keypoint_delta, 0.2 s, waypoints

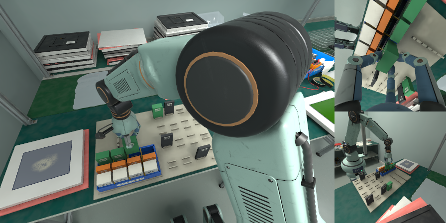R -151 529 312, -1 100 -5, -27 5 96, 30, tips 0 -29 146, 17 12 145, -16 12 145. Base. Camera 1437, 0 75 66, 100 0 0

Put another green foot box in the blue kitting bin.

R499511500496501514504499486t500508498i497496498m504495498 B500500500
